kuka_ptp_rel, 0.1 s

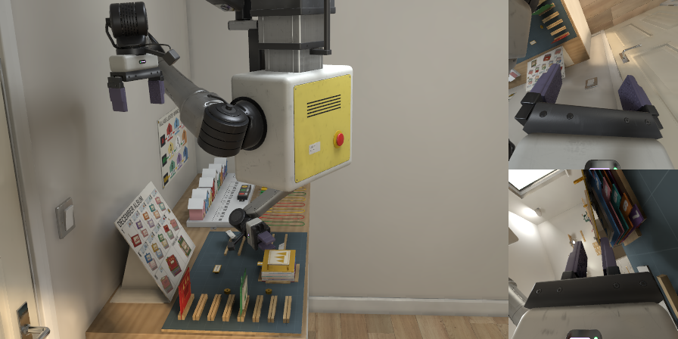R joints 37 34 -84 67 115 -106 145, 275 -226 80, -94 28 -21, 15 -23 -96, 25. L joints 113 -12 46 137 36 101 40, 140 391 671, -3 -1 -100, -1 100 -1, 94. Torso joints 652. Base. Camera -829 1178 855, 61 -74 -27, -78 -63 -3

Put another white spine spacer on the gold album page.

R: PTP_REL {A1 2.85, A2 -0.98, A3 -2.69, A4 -1.86, A5 -1.31, A6 -0.47, A7 -5.03}
R: GRIP(33.9)
L: PTP_REL {A1 -0.04, A2 0.01, A3 0.04, A4 0.08, A5 0.06, A6 -0.06, A7 -0.03}
